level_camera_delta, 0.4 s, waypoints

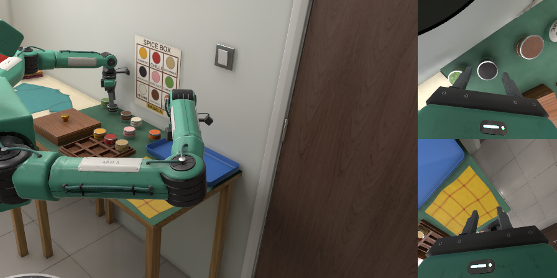R -42 637 1062, 0 100 -1, 35 -1 -94, 44. L -421 743 1761, 8 100 0, 13 -1 -99, 72. Camera 814, 4 46 89, 100 -10 0

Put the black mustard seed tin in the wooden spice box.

R500500500 L501525498501500500500
